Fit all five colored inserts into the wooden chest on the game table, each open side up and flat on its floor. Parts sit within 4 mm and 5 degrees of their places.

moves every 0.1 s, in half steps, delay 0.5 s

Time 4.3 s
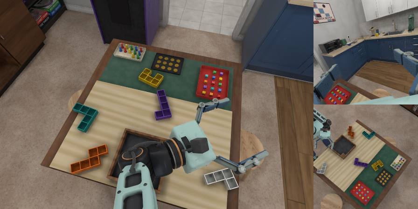C560 R558603290593507536537498407138e503539201

hold
B500501500
B499504500
B499509500
B498514500
B497518500
B497522500
B497525500
B496528500
B495531500
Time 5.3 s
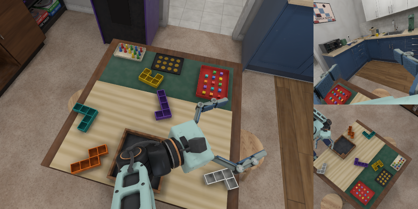C560 R556603291593507536537498407138e500539202

B495534500
B495536500
B495537500
B494537500
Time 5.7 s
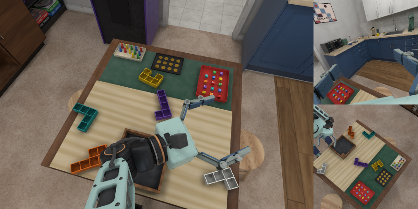C560 R547603293593507536537498407138e492539203

B494537500
B495537500
B495536500
B495535500
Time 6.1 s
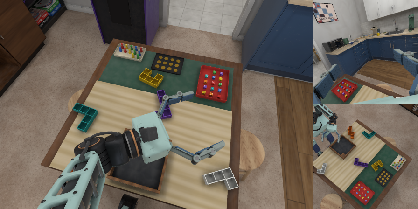C560 R531603297593507536537498407138e474539208

B495532500
B496530500
B496527500
B497524500
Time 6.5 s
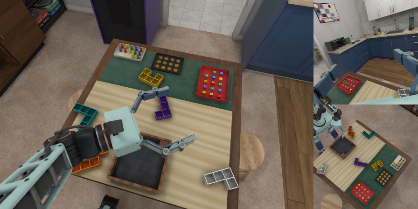C560 R517603300593507536537498407138e462539211

B497520500
B498516500
B498512500
B499508500
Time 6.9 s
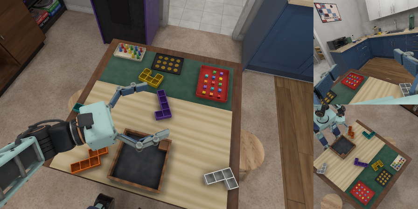C560 R501603304593507536536498407138e445539215

hold
hold
hold
hold
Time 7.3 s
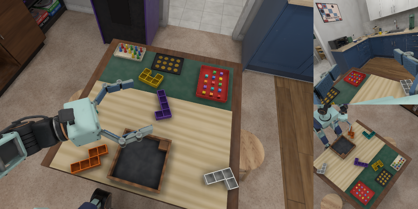C560 R494603305593507536536498407138e439539216

hold
R503518512499500504500
R505532524498502507500
R504524520
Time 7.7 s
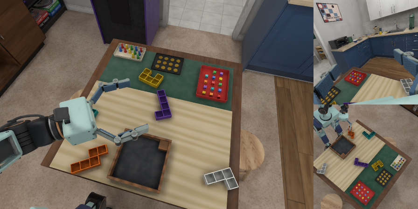C560 R492603306593507536536498407138e437539217

hold
hold
R502510506499500502460
R507542531496502509460
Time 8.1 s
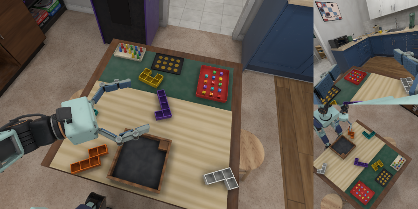C560 R492607308593509536536498407138e436539221

R511570551494502516460
R511582561495504518460e490516588
R513584561495504518460
R513586561493502519460
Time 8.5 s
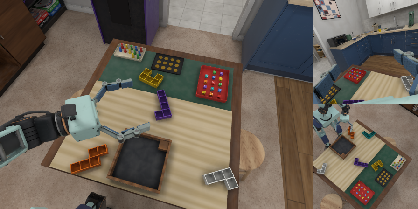C560 R493608309593511535536498407138e435539223

R512586563493502519460
R512586563493502521460
R513588565495502520462
R512586563495502520500
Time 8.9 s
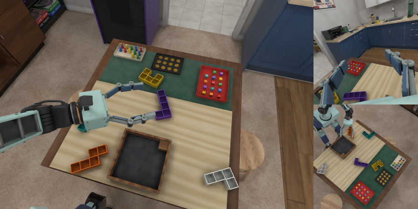C560 R495623320592521532533499406097e432541237

R511584561495502520500
R512584563495502520500
R512586563495502520500
R512586563495502520500
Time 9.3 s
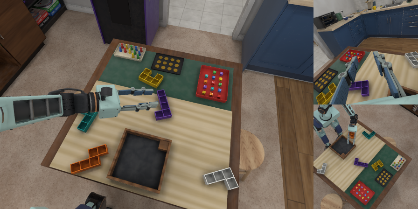C560 R499644335589537527530499404031e432550260

R512586563495502520500
R512584563497502520500
R513580561497502520500
R513580561497502520500
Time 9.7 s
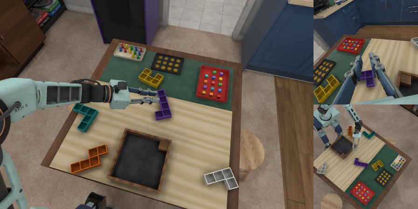C560 R501660347584549523527499404022e434558272

R511570553499502517500
R507554540499500513500
R503532526500498508500
R502514514
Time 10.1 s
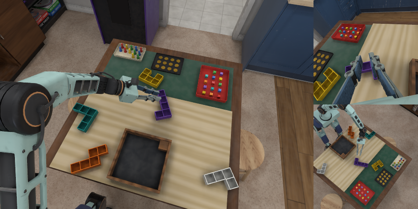C560 R504679361577561518524499403022e440571286

hold
R500500500
R499498498500500500500
hold
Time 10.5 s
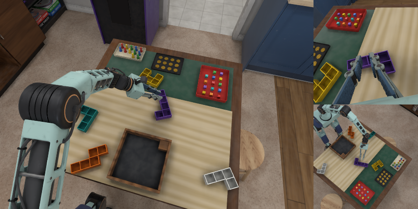C560 R506693371570570515522499402022e448585294

R502506499
R506522500
R515542500
R521556500
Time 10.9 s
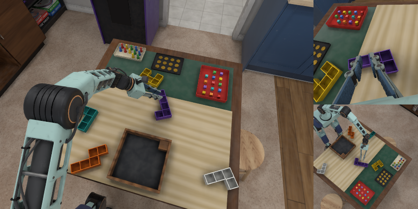C560 R506694372569570516522500403022e449587295

R523564502
R522558504500502500500
R520546505
R518534503
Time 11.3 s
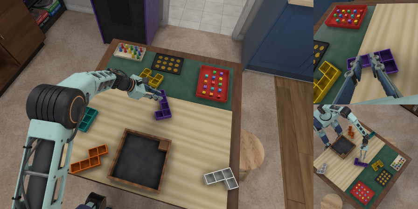C560 R507697372569571516522500403022e449588296

R511524501
R505510503
hold
hold
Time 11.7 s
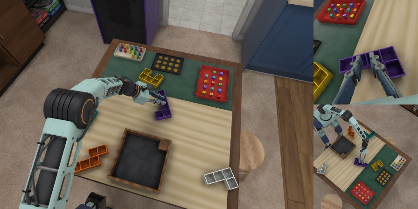C560 R512710372569570515521499402022e451598300

R499500498500500500478
hold
R500500500
hold
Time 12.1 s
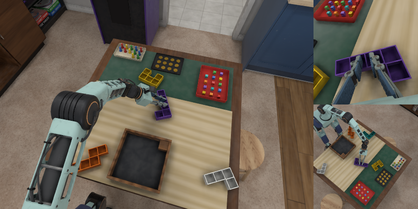C560 R514714373569570515521500402022e452603301

hold
R500486500
R499466498e509470487
R497442484500502500500
R497424468501504502500
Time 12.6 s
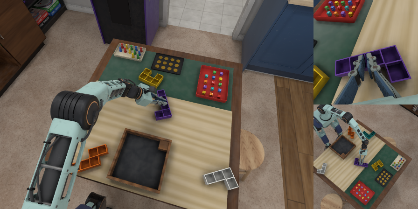C560 R514714373569570515521500402003e452603301

R495426445501508502500
R492442421500514500500
R489464405498518499500
R488478399498518499500
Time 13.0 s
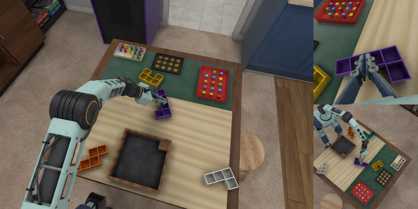C560 R514711372569570515521500402002e453600300

R489490395498518501500
R489498395498518501500
R489502395498520501500
R487502396498520501500
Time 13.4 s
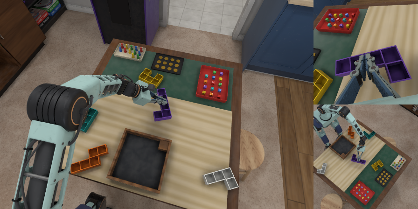C560 R513696361570571512516501401002e451583293

R488500393498518501500
R488500393498518501500
R488502393498518501500
R489502395500518500500
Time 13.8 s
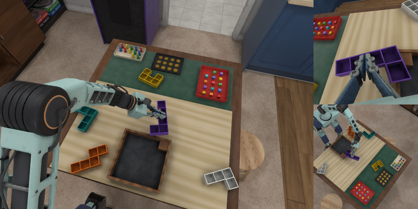C560 R510693338571571503504501400002e447573286

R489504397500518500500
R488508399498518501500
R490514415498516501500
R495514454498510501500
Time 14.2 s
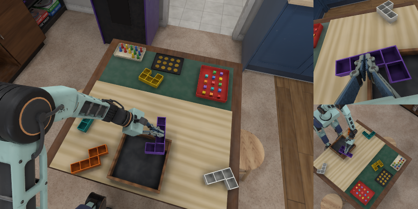C560 R507693313570571493490501401002e444565279

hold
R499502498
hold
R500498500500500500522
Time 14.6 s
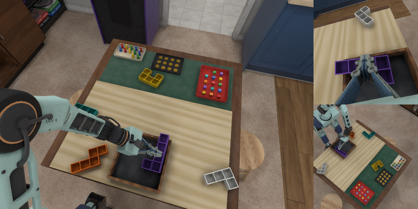C560 R504694291569571485477501403000e443562276

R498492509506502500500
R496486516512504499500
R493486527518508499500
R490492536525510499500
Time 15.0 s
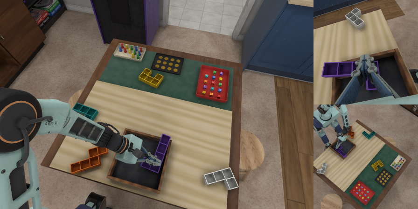C560 R504696287568571482475500403000e443562276

R489498541529510498500
R492504536527510499500
R503520526518508499500
R515536516510504499500
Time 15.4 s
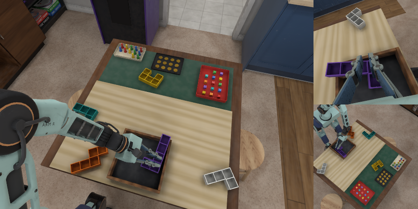C560 R504694289568571484473505404022e442561275

R520544511
R521540507
R518532503
R513524502
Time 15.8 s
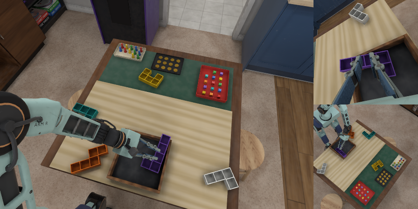C560 R502694297568573494465525410022e440561275

R506514500
hold
hold
R500498500502500499478
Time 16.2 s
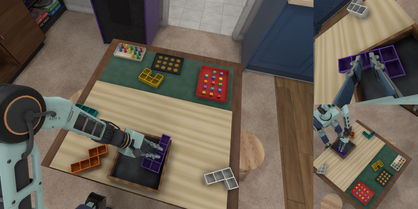C560 R505702299568573495464528411022e441567281

hold
hold
hold
hold
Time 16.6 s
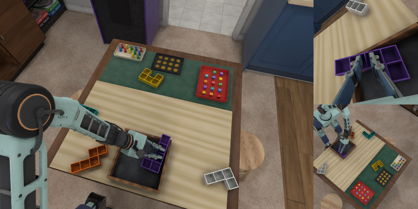C560 R507705300568573495464528411022e442570284

hold
R500498500
R500482500
R499464496498500501500
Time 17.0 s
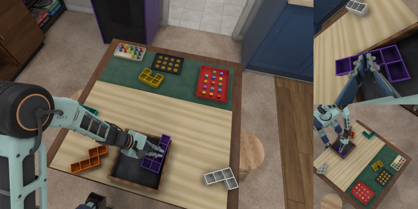C560 R507705300569573496464529411003e442570284

R496454478488496503500
R493458460479492506500
R489474449473490508500
R488492443471488508500
R491512453474492505500
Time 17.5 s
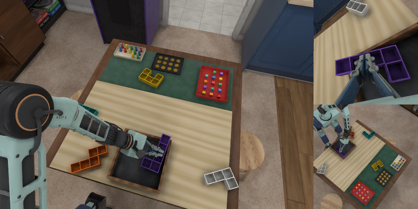C560 R507702300569573496465529411002e442566281

R493522469482494503500
R496522485490498503500
R498514494
R500506500
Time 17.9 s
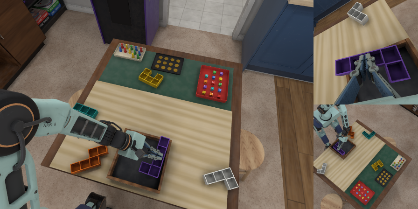C560 R505695291565575489469512406002e444560273

hold
hold
R500508500499498502500
R502514499
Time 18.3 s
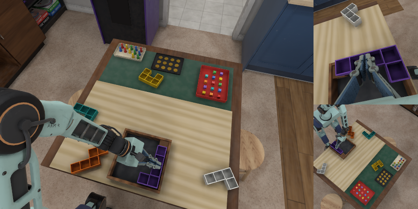C560 R504699285564575483473501404002e444562276

R502516501499500502500
R501514502
R500516500
R499518498
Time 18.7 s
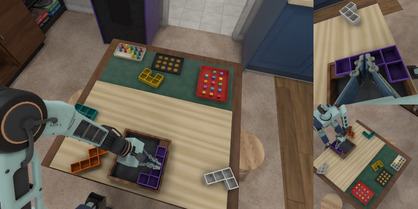C560 R504699285564575482473501404002e445563277

R499520498
R501524498
R504524499
R504522499500498500500
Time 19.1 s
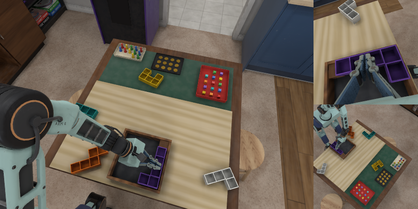C560 R504703285563576482473499404002e446566280

R500516500
R500510500500500500516
hold
hold
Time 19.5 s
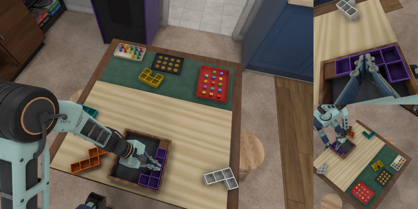C560 R504707284563576482473499404002e446569283

hold
hold
hold
hold
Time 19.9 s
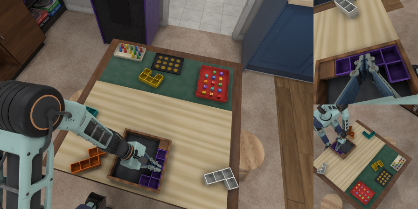C560 R505711284563576482473499404002e446572285

hold
R500478500
R494456500500498500500
R468440503500494500500
R438440508500488500500
R412456513500482500500
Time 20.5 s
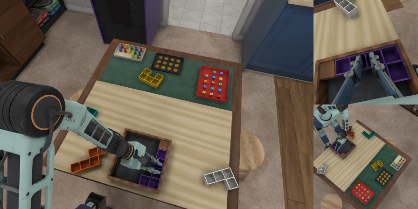C560 R505711284563576482473499404022e446572286

R399478512499480498500
R392492514499478498500
R390498515500478500500
R389502513500478500500
